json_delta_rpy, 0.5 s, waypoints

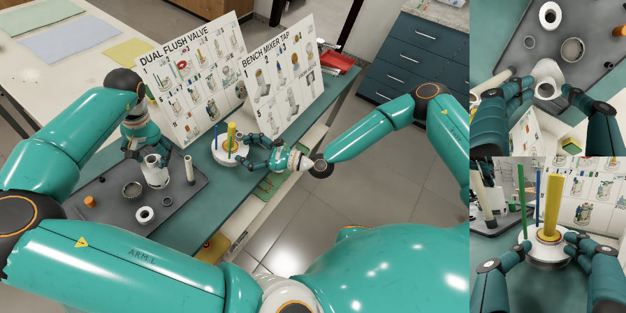R 523 111 45, 62 75 -22, 79 -60 15, 50, tips 0 -34 145, 12 33 147, -12 33 146. L 502 384 111, 0 -1 -100, 38 93 0, 42, tips 0 30 145, 12 -29 147, -12 -29 147. Base. Camera 74 313 666, 56 -22 -80, -28 -96 6

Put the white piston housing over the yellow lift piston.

{"right": {"position": {"x": -0.3, "y": -1.0, "z": -6.7}, "rotation": {"roll": -0.6, "pitch": 0.6, "yaw": 0.0}, "thumb": {"thumb_x": 0.0, "thumb_y": -1.4, "thumb_z": 0.6}, "index": {"index_x": 0.0, "index_y": -0.5, "index_z": 0.0}, "middle": {"middle_x": 0.0, "middle_y": -0.7, "middle_z": 0.2}}, "left": {"position": {"x": 0.7, "y": 0.2, "z": -0.2}, "grip": 0.21, "thumb": {"thumb_x": 0.0, "thumb_y": -8.1, "thumb_z": 0.4}, "index": {"index_x": 0.0, "index_y": 9.8, "index_z": -0.1}, "middle": {"middle_x": 0.0, "middle_y": 8.7, "middle_z": 0.0}}, "base": {"forward": 0.0, "left": -0.1, "turn_left": 0.0}}
